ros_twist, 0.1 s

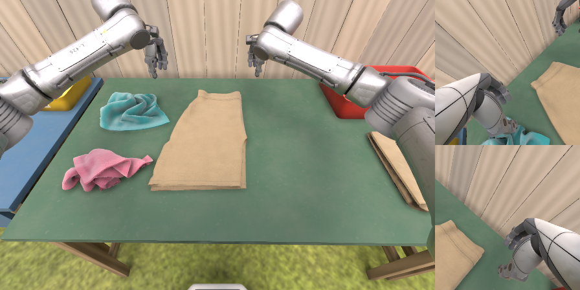R 847 -137 163, 10 1 -100, 99 14 10, 43, tips 14 21 134, 25 80 135, 6 80 135, -11 81 132. L 779 199 192, 0 0 -100, -98 20 0, 43, tips 14 -21 134, 25 -80 135, 6 -81 135, -12 -81 132. Base. Head 0 49. Camera 135 1 544, 66 0 -75, 0 -100 0

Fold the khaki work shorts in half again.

right_twist: {linear: {x: 0.016, y: 0.035, z: -0.013}, angular: {x: 0.08, y: 0.00, z: 0.00}}
right_gripper: {position: 0.043}
right_thumb: {thumb_x: 0.000, thumb_y: 0.000, thumb_z: 0.000}
right_index: {index_x: 0.000, index_y: 0.000, index_z: 0.000}
right_middle: {middle_x: 0.000, middle_y: 0.000, middle_z: 0.000}
right_ring: {ring_x: 0.000, ring_y: 0.000, ring_z: 0.000}
left_twist: {linear: {x: 0.078, y: -0.104, z: -0.035}, angular: {x: -0.10, y: 0.01, z: 0.01}}
left_gripper: {position: 0.043}
left_thumb: {thumb_x: 0.000, thumb_y: 0.000, thumb_z: 0.000}
left_index: {index_x: 0.000, index_y: 0.000, index_z: 0.000}
left_middle: {middle_x: 0.000, middle_y: 0.000, middle_z: 0.000}
left_ring: {ring_x: 0.000, ring_y: 0.000, ring_z: 0.000}
cmd_vel: {linear: {x: 0.000, y: 0.000}, angular: {z: 0.00}}
head: {pan: 0.00, tilt: 0.00}
